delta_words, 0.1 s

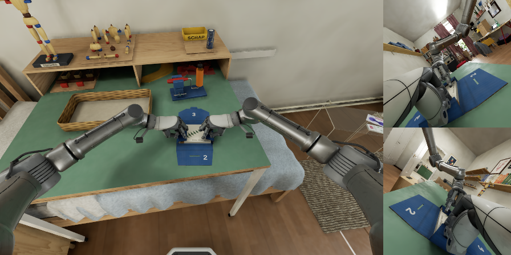R 60 619 484, -45 89 0, -89 -45 0, 0, tips 23 48 87, 18 55 135, 6 48 80, -11 44 71. L -37 615 481, 50 87 5, -86 50 -8, 0, tips 22 -48 87, 18 -57 136, 6 -47 80, -11 -43 72. Base. Head 0 49. Camera 642, 0 75 66, 100 0 0

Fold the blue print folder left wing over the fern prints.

R right 3 down 12 tipright 1t500500501i500493497m500500500r500500500 L left 9 down 4 away 1 tipleft 2t500499500i500504499m500500500r500500500 B500500500
